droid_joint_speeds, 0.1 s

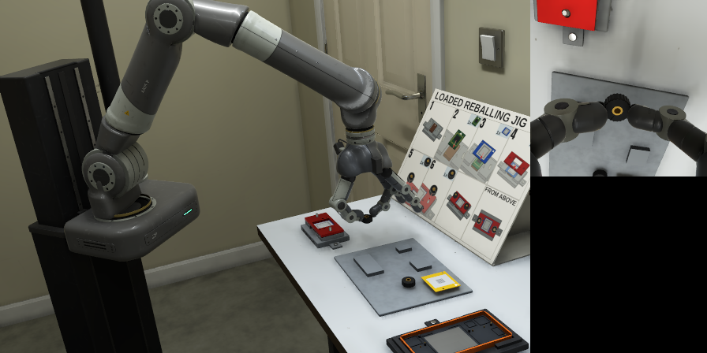R joints -12 28 8 97 -22 64 -47, 593 179 80, 1 0 -100, 62 79 1, 17, tips 0 -22 157, 30 111 167, 0 18 160, -30 111 168. Torso joints 660. Base. Camera 1036 -916 644, -50 79 -35, 86 49 -13

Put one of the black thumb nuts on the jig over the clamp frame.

[0.17, -0.23, 0.45, 0.43, -0.23, -0.18, -1.64, 0.91, 0.000, 0.000, 0.000, 0.000, 0.000, 0.000, 0.000, 0.000, 0.000, 0.000, 0.000, 0.000, 0.000, 0.000, 0.000, 0.00]
